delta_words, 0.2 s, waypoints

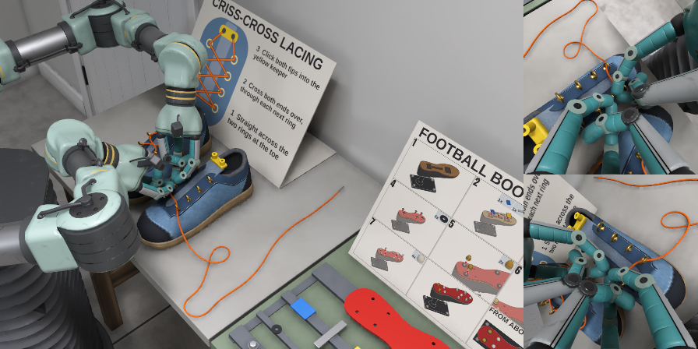R -188 904 906, 61 72 34, -48 67 -57, 7, tips 0 24 111, 6 1 145, -5 1 145. L -172 903 922, -9 86 -50, -82 -35 -45, 11, tips 0 -28 102, 5 -1 144, -7 -3 145. Base. Camera 1000, 0 70 72, 100 0 0

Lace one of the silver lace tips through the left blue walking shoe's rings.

R right 0 tipaway 0 close 3t500500499i495501497m503501497 L left 1 near 2 tipaway 0 open 6t500500498i483505488m517506489 B500500500
